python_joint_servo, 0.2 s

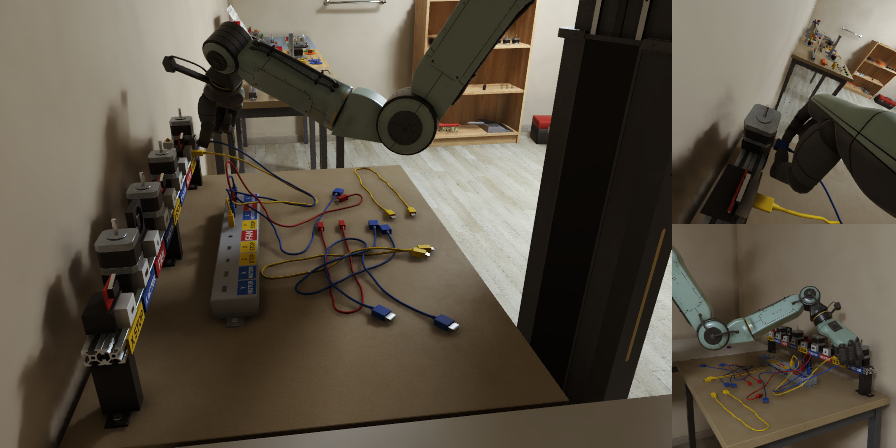R joints 36 23 92 -31 -88 71, 539 -450 98, 27 -10 -96, -32 -95 1, 5, tips 24 38 128, 24 69 130, 8 54 75, -14 52 68. Torso joints 642. Base. Camera 678 674 434, -32 -84 -43, -93 36 -1
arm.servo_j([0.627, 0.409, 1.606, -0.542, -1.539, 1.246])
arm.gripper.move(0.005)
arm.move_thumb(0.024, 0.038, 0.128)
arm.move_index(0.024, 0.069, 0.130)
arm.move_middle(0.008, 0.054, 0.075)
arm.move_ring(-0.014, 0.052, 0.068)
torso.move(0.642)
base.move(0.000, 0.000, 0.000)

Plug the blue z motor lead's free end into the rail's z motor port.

arm.servo_j([0.624, 0.424, 1.587, -0.542, -1.537, 1.252])
arm.gripper.move(0.000)
arm.move_thumb(0.029, 0.058, 0.118)
arm.move_index(0.029, 0.050, 0.118)
arm.move_middle(0.008, 0.054, 0.076)
